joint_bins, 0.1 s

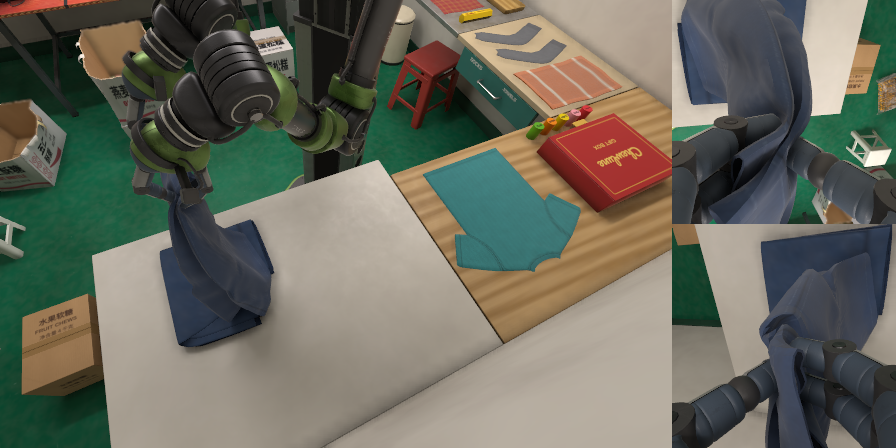R joints -40 18 124 -54 -103 -135, 511 -26 428, 32 -7 -95, -77 57 -30, 1, tips 0 -7 142, 12 11 145, -12 11 145. L joints -4 24 118 33 -91 165, 597 89 446, 15 -29 -95, 77 -57 30, 0, tips 0 6 141, 12 -10 145, -12 -9 145. Torso joints 758. Base. Camera 733 429 865, -46 -20 -87, -48 87 5

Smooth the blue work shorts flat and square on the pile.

132 127 126 133 130 129 0 128 128 128 128 128 128 128 128 128 126 129 122 127 131 127 0 128 128 128 128 128 128 128 128 128 128 128 128 128
